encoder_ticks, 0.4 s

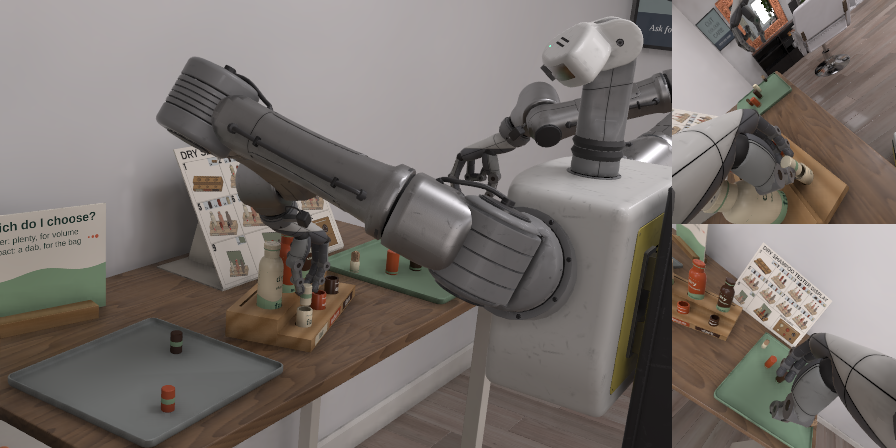R joints 59 127 -70 138 80 -36 41, 446 -503 1051, 0 0 -100, 100 1 0, 37, tips 14 24 134, 26 77 136, 7 78 136, -11 44 71. L joints 105 37 -103 107 116 -25 -19, 558 -89 941, 1 -1 -100, 5 100 -1, 11, tips 16 -37 134, 26 -66 135, 6 -63 135, -11 -46 60. Torso joints 679. Base. Camera -295 1131 1497, 52 -80 -28, -82 -56 7
2723,3495,1248,3619,2963,1635,2511,37,14,24,134,26,77,136,7,78,136,-11,44,71,3243,2465,878,3263,3366,1767,1833,11,16,-37,134,26,-66,135,6,-63,135,-11,-46,60,679,0,0,2048

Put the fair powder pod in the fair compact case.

2723,3495,1248,3619,2963,1635,2511,37,14,24,134,26,78,136,8,78,136,-11,44,71,3230,2453,856,3263,3337,1798,1843,0,15,-47,131,24,-58,133,6,-59,133,-11,-46,61,679,0,0,2048
